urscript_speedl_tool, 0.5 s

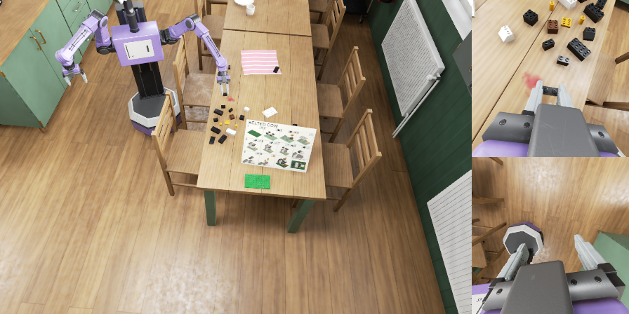R -996 1472 1534, 0 100 0, -96 0 -28, 94. L -16 1626 1624, 13 75 -64, -98 0 -19, 30. Base. Camera 2431, 3 84 55, 100 -4 0

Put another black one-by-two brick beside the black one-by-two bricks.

speedl(in_tool([0.000, 0.000, 0.000, 0.00, 0.00, 0.00]), a=5) # right
rq_move(0) # right
speedl(in_tool([0.031, 0.092, 0.080, -0.27, 0.00, 0.30]), a=5) # left
rq_move(200) # left
set_base([0.000, 0.000, 0.000])
